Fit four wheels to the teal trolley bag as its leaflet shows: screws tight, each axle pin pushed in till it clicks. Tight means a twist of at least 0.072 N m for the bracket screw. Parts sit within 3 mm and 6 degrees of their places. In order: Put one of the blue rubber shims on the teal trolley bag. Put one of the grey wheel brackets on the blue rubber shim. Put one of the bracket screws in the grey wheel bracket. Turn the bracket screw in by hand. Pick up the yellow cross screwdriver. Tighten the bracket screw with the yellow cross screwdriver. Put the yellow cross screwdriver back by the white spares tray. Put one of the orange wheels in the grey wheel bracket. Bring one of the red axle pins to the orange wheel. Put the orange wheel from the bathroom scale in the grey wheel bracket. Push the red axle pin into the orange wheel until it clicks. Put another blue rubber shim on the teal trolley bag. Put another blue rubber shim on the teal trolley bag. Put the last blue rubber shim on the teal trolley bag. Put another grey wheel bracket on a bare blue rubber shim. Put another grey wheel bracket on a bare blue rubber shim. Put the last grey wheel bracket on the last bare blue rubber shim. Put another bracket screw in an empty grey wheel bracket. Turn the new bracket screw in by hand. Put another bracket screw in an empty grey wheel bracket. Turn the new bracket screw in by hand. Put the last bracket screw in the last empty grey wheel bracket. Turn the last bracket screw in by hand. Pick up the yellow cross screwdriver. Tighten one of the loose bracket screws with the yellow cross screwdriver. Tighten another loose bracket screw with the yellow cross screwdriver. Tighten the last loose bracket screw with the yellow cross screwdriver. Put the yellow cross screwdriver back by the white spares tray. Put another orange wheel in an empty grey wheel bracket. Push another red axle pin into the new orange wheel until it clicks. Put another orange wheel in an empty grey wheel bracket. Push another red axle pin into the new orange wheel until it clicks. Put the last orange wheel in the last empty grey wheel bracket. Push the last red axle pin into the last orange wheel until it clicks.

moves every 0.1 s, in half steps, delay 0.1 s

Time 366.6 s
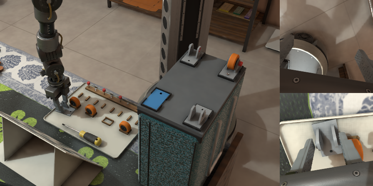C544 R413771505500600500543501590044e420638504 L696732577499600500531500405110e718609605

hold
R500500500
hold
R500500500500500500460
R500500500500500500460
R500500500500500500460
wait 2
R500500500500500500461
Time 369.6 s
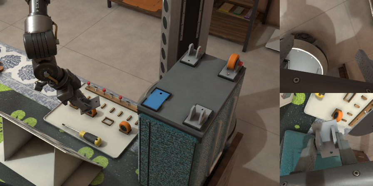C544 R454709449543589515476496597035e421615493 L696732577499600500531500405110e718609605

R561414448490478493500
R562414451491478496500
R562416451490478497500
R563414452488476499500e526470460
R564414455487476501500e526458460
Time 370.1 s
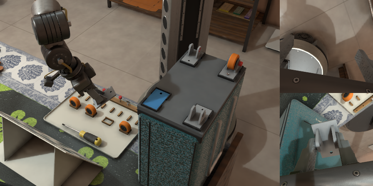C544 R470687436542589515457506590035e425609485 L696732577499600500531500405110e718609605

R566414456488478504500e530448458
R566414456487478505500e537434458
R564416457487476508500e547426455
R566418459486476510500e550418460
R570418459485476511500e562418458
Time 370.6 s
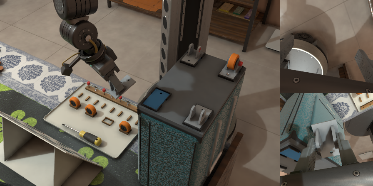C544 R484668426535593512441512580035e436593474 L696732577499600500531500405110e718609605

R572420460485476514500e569424458
R578428459486476517500e582424457
R583440458485476518500e594426457
R581476462485476521500
R571526469487476522500
